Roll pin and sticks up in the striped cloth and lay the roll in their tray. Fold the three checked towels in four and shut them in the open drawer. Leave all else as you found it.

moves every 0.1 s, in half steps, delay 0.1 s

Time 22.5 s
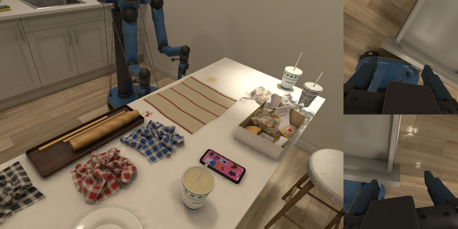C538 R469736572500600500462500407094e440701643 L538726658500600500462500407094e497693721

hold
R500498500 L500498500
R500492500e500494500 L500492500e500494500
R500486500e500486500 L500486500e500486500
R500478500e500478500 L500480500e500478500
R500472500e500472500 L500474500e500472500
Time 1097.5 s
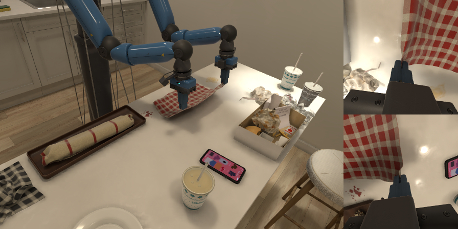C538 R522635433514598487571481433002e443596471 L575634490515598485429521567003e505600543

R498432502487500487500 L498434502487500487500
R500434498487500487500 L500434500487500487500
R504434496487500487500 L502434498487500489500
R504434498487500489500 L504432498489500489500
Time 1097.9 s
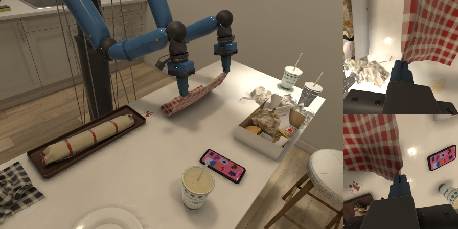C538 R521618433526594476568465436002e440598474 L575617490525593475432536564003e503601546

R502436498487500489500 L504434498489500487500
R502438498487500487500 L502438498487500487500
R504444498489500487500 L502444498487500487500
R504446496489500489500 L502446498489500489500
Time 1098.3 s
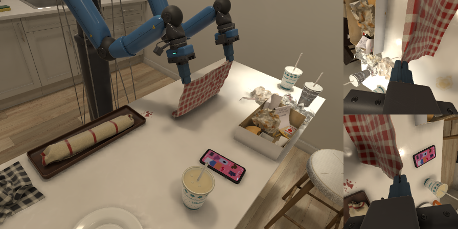C538 R522604433535588468564453439002e441598475 L575604490535588467436548560003e504601546

R504450496489500489500 L504450496489500489500
R506454494489502489500 L506454494489500489500
R506456494489502489500 L508456494489500489500
R506458494489500489500 L508460496489500489500
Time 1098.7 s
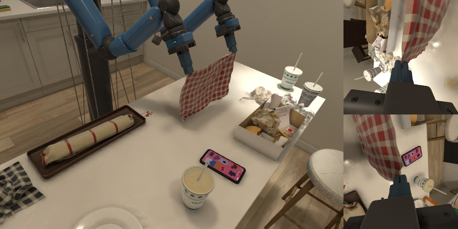C538 R523593432542582461559443443002e442597475 L577593489542582460440558556003e505600545

R506470496490500493500 L504468496491500490500
R504480498494500494500 L502478496494500494500
R502490498 L502488498496500496500
R500496498498500498500
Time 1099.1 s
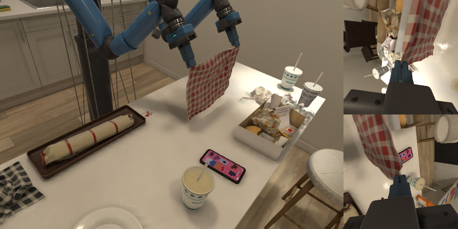C538 R524588431545578457556438446002e442597475 L577588488546577456444564553003e505600545

hold
R500500500500500500500
hold
hold
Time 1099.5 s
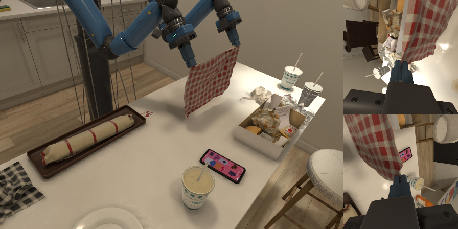C538 R524588431546578457556437446002e442597476 L577588488546577456444564553003e505600545

hold
hold
hold
hold
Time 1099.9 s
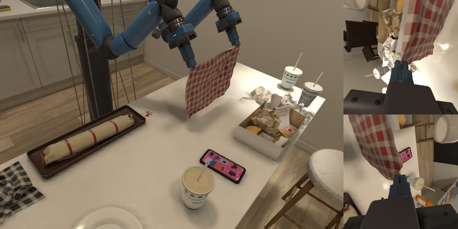C538 R524588431546578457556437446002e442597476 L577588488546577456444564553003e505600545

hold
hold
hold
hold
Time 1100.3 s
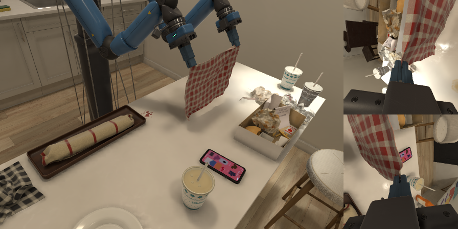C538 R524588431546578457556437446002e442597476 L577588488546577456444564553003e505600545

hold
hold
hold
hold
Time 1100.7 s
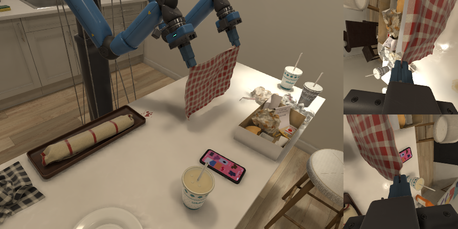C538 R524588431546578457556437446002e442597476 L577588488546577456444564553003e505600545

hold
hold
hold
hold
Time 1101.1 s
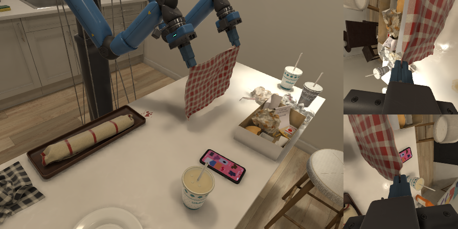C538 R524588431546578457556437446002e442597476 L577588488546577456444564553003e505600545

hold
hold
hold
B492500500
B479500500
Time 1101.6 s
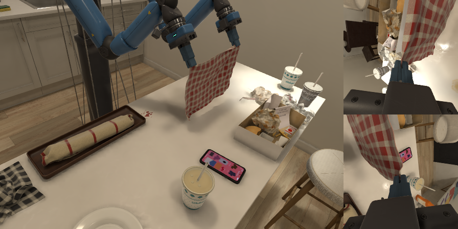C538 R524589431546578457556437446002e442597476 L577588488546577456444564553003e505600545

B464500500
R487490513 B453500500
B446500500
B446500499
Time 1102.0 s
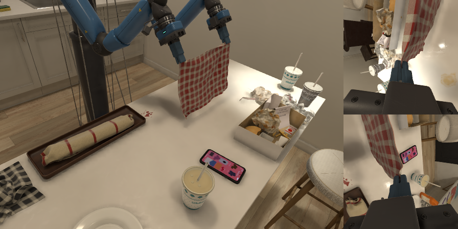C538 R512589442545578457557438446002e432597485 L566589499546577456443563553003e495600555

B451500499
B463500500
B477500500
hold
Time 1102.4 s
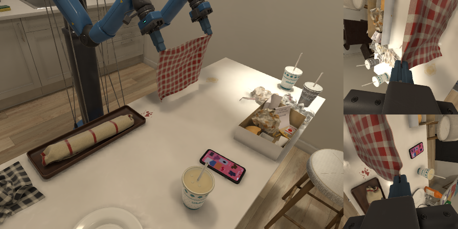C538 R495588457546577456556437447002e414597501 L549587514547577456444564552003e477600571

hold
hold
hold
hold
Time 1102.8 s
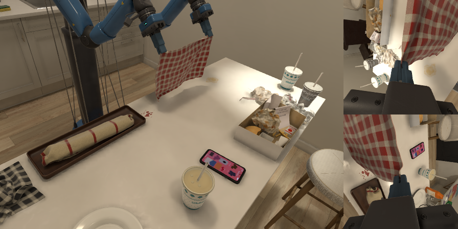C538 R498589455545578457556438446002e415597501 L551589512546577456443563553003e478600570

hold
hold
hold
hold
